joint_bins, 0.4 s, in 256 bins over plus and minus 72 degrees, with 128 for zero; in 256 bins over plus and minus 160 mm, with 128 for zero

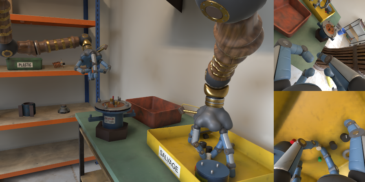R joints 58 65 -115 87 64 -66 58, 635 -350 25, 0 0 -100, 95 -30 0, 16, tips 0 -18 178, 115 0 177, 0 18 179, -115 0 177. L joints 92 41 -90 105 92 -97 98, 499 290 219, -11 -76 -65, -10 -64 76, 14, tips 0 0 178, 34 0 132, 0 -34 132, -34 0 132. Torso joints 517. Base. Camera 16 -762 401, 57 79 -22, 82 -58 4

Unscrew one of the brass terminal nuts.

130 133 131 138 130 122 135 29 128 126 129 140 128 122 128 131 128 116 128 121 128 128 128 128 128 128 128 18 128 128 128 128 128 128 128 128 128 128 128 128 129 128 128 128
